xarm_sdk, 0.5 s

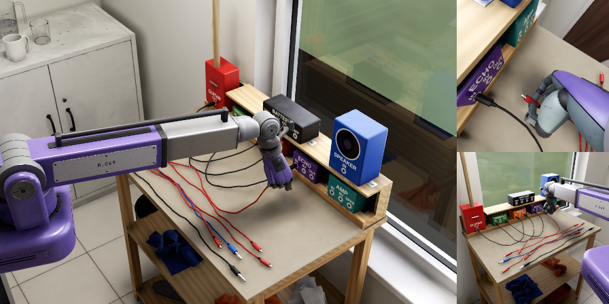R 760 91 897, 5 49 -87, 26 -85 -46, 0, tips 18 39 104, 19 57 103, 7 32 70, -8 29 64, -17 31 57. Base. Camera 227 -1182 2053, 22 76 -61, 96 -28 0
arm.set_servo_cartesian([760.2, 91.3, 896.6, -152.0, -9.7, 11.8])
arm.set_gripper_position(0)
arm.move_thumb(17.8, 38.6, 104.0)
arm.move_index(19.2, 56.8, 102.9)
arm.move_middle(6.7, 32.1, 69.7)
arm.move_ring(-7.6, 28.7, 64.3)
arm.move_little(-16.7, 31.0, 56.6)
base.move(0.0, 0.0, 0.0)

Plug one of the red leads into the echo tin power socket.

arm.set_servo_cartesian([773.6, 97.0, 887.7, -151.0, -10.2, 13.5])
arm.set_gripper_position(3)
arm.move_thumb(21.7, 62.5, 83.8)
arm.move_index(24.4, 36.4, 86.0)
arm.move_middle(6.7, 32.0, 69.7)
arm.move_ring(-7.9, 28.9, 63.7)
arm.move_little(-16.4, 30.9, 57.5)
base.move(0.2, 0.0, 0.0)
